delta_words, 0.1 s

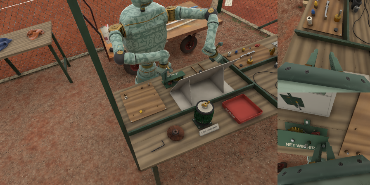R 59 956 999, 0 100 0, -74 0 -67, 15. L 506 950 1113, 60 77 21, 32 1 -95, 37. Base. Camera 1025, -11 73 67, 99 15 0

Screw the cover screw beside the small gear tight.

R up 1 ccw 28 B500500500
